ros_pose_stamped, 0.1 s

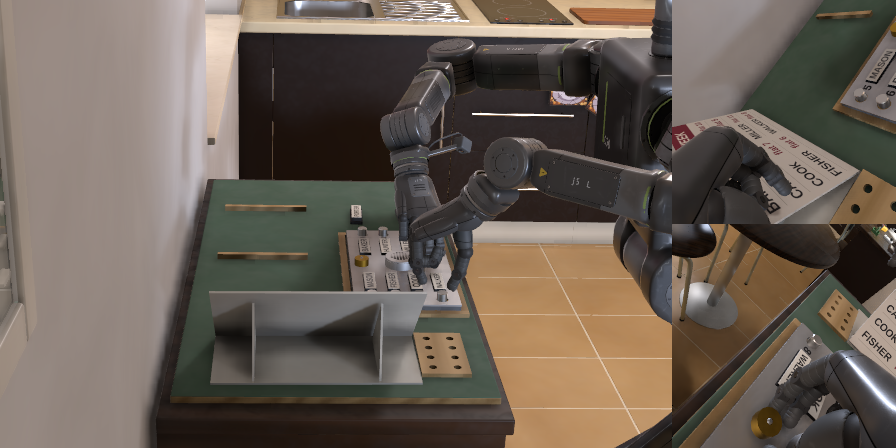R 381 -18 47, 0 0 -100, -18 98 0, 24, tips 16 29 124, 25 70 127, 6 66 125, -10 40 66, -22 39 59. L 402 301 146, 0 0 -100, -91 42 0, 17, tips 15 -24 125, 16 -69 126, 6 -43 74, -10 -40 66, -22 -39 59. Base. Camera 608 1760 804, -4 -93 -37, -100 3 3
right_pose: {position: {x: 0.3808, y: -0.0178, z: 0.0468}, orientation: {x: 0.091, y: -0.996, z: -0.002, w: 0.002}}
right_gripper: {position: 0.0237}
right_thumb: {thumb_x: 0.0157, thumb_y: 0.0295, thumb_z: 0.1244}
right_index: {index_x: 0.0247, index_y: 0.0704, index_z: 0.1268}
right_middle: {middle_x: 0.0063, middle_y: 0.0659, middle_z: 0.1254}
right_ring: {ring_x: -0.0098, ring_y: 0.0401, ring_z: 0.0661}
right_little: {little_x: -0.0216, little_y: 0.0394, little_z: 0.0590}
left_pose: {position: {x: 0.4022, y: 0.3008, z: 0.1456}, orientation: {x: -0.540, y: 0.842, z: -0.001, w: 0.001}}
left_gripper: {position: 0.0166}
left_thumb: {thumb_x: 0.0149, thumb_y: -0.0244, thumb_z: 0.1245}
left_index: {index_x: 0.0156, index_y: -0.0691, index_z: 0.1257}
left_middle: {middle_x: 0.0058, middle_y: -0.0430, middle_z: 0.0737}
left_ring: {ring_x: -0.0098, ring_y: -0.0401, ring_z: 0.0660}
left_little: {little_x: -0.0216, little_y: -0.0394, little_z: 0.0593}
base: {forward: 0.0000, left: 0.0000, turn_left: 0.000}

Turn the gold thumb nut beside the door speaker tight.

right_pose: {position: {x: 0.3838, y: -0.0041, z: 0.0457}, orientation: {x: 0.090, y: -0.996, z: -0.001, w: 0.000}}
right_gripper: {position: 0.0200}
right_thumb: {thumb_x: 0.0155, thumb_y: 0.0296, thumb_z: 0.1245}
right_index: {index_x: 0.0237, index_y: 0.0634, index_z: 0.1248}
right_middle: {middle_x: 0.0063, middle_y: 0.0639, middle_z: 0.1254}
right_ring: {ring_x: -0.0098, ring_y: 0.0402, ring_z: 0.0655}
right_little: {little_x: -0.0214, little_y: 0.0394, little_z: 0.0591}
left_pose: {position: {x: 0.4037, y: 0.2999, z: 0.1454}, orientation: {x: -0.540, y: 0.842, z: 0.000, w: 0.001}}
left_gripper: {position: 0.0167}
left_thumb: {thumb_x: 0.0150, thumb_y: -0.0249, thumb_z: 0.1246}
left_index: {index_x: 0.0155, index_y: -0.0689, index_z: 0.1256}
left_middle: {middle_x: 0.0057, middle_y: -0.0431, middle_z: 0.0739}
left_ring: {ring_x: -0.0099, ring_y: -0.0400, ring_z: 0.0656}
left_little: {little_x: -0.0214, little_y: -0.0395, little_z: 0.0593}
base: {forward: 0.0001, left: -0.0002, turn_left: 0.000}
